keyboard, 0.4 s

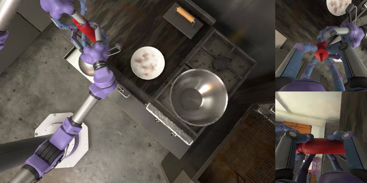R -242 840 395, -35 11 93, -50 82 -29, 72, tips 0 -47 177, 45 -2 177, -3 44 177, -43 4 177. L -262 757 404, 20 98 -4, 72 -17 -67, 40, tips 0 31 178, 30 0 178, 0 -28 178, -30 -1 178. Camera 1888, -1 99 13, 100 1 0

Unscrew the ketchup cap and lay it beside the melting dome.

R> x15 ring -1 0 0 L> a4 r18 q1 x15 index 0 -1 0 middle -1 -1 1
